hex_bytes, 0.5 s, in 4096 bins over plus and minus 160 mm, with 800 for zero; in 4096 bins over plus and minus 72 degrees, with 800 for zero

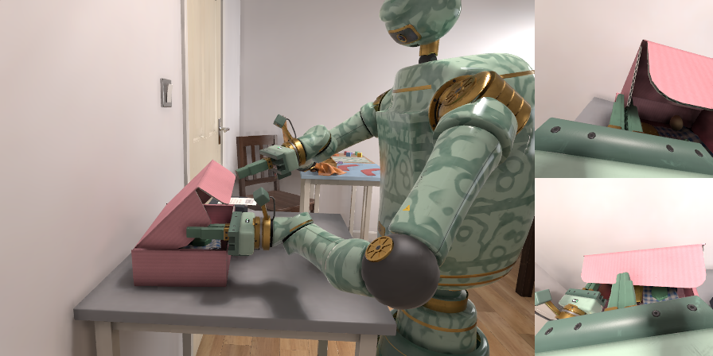R -55 158 837, -88 31 -35, -37 1 93, 0. L -140 250 697, -100 -1 -2, -2 -6 100, 2. Base. Camera 369, 0 20 98, 100 -2 0

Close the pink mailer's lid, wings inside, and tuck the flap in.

9FEA33AAF8537697DBFFD800800800800800800FFF800800800
